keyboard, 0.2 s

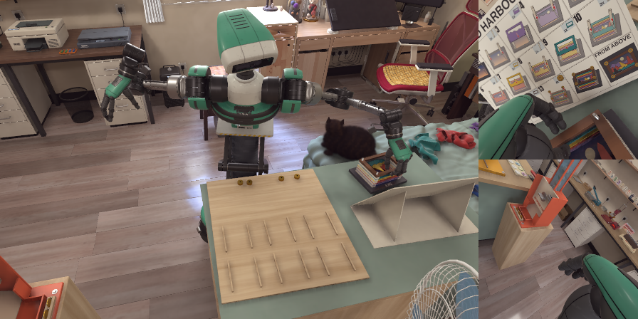R -442 616 974, 0 100 0, -71 0 -71, 96, tips 15 -12 123, 21 106 124, 4 106 125, -13 107 122, -28 104 102. L 621 838 888, 0 100 0, -38 0 93, 21, tips 15 -29 124, 24 -65 125, 7 -66 126, -10 -41 59, -22 -40 54. Base. Camera 925, 0 66 75, 100 0 0

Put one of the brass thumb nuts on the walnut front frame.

L> x1 ring 0 1 3 little 0 1 2
